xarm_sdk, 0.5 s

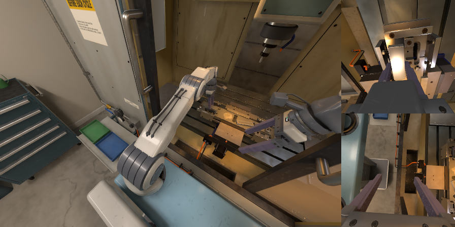R 533 -49 267, -3 41 -91, 100 -2 -4, 80. L 886 154 49, -1 -25 -97, 100 -4 0, 31. Camera 226 46 603, 57 40 -72, 57 -82 0
right.set_servo_cartesian([533.2, -49.0, 267.5, -177.6, -24.3, 87.8])
right.set_gripper_position(850)
left.set_servo_cartesian([886.3, 154.5, 48.7, -179.9, 14.7, 87.5])
left.set_gripper_position(329)

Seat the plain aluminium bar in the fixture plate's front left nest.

right.set_servo_cartesian([533.3, -49.0, 267.4, -177.6, -24.3, 87.8])
left.set_servo_cartesian([890.3, 161.0, 38.5, -180.0, 14.7, 89.8])
left.set_gripper_position(223)
